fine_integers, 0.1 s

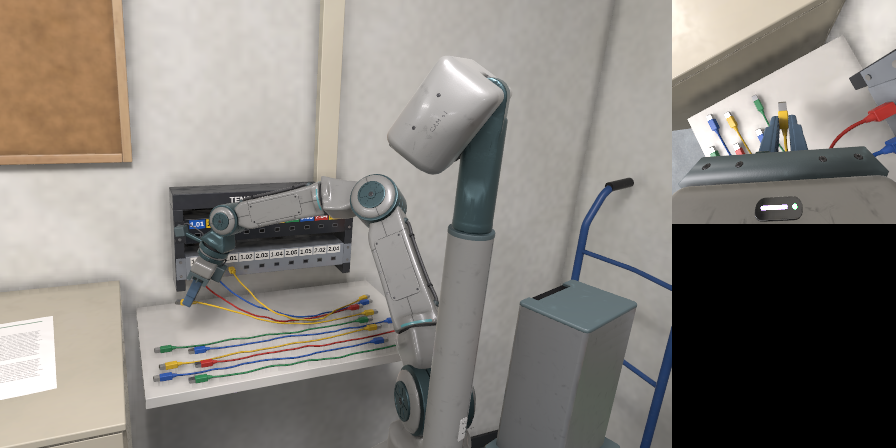R 665 175 107, 26 33 -91, 77 -63 -1, 13. Base. Camera -416 627 660, 74 -61 -30, -62 -78 5
66536,17522,10744,-26157,-12350,-5788,1277,0,0,0

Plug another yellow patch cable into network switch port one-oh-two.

66375,14736,14251,-27967,-8966,-6232,0,-2,0,-3
